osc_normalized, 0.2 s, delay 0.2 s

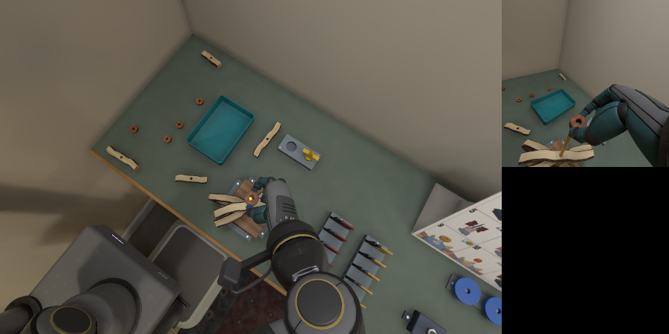R 452 -121 332, -14 40 -90, 94 35 1, 11, tips 14 21 105, 13 54 106, 5 36 57. Base. Camera 417 -138 729, 19 13 -97, 57 -82 0

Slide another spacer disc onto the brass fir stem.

[0.000, -0.001, -0.021, 0.000, 0.000, 0.000, 1.00, 0.000, 0.000, 0.000, 0.000, 0.000, 0.000, 0.000, 0.000, 0.000, 0.000, 0.000, 0.000]
